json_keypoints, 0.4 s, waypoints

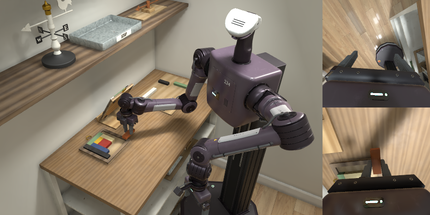R 462 -344 71, -1 0 -100, -52 85 1, 26. L 424 286 174, 0 0 -100, 0 -100 0, 110. Base. Camera 845 831 1152, -36 -72 -60, -89 45 0
{"right": {"points": [463.3, -344.6, 191.2, 474.2, -364.0, 71.1, 450.0, -324.6, 71.4]}, "left": {"points": [424.4, 286.6, 294.3, 424.1, 221.5, 174.4, 424.2, 351.5, 174.2]}, "base": [0.0, 0.0, 0.000]}

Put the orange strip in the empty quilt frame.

{"right": {"points": [558.4, -332.3, 182.3, 568.1, -347.3, 62.3, 548.5, -316.8, 62.4]}, "left": {"points": [424.8, 286.8, 294.0, 424.7, 221.6, 174.1, 424.7, 351.6, 174.0]}, "base": [-0.1, -0.1, 0.000]}
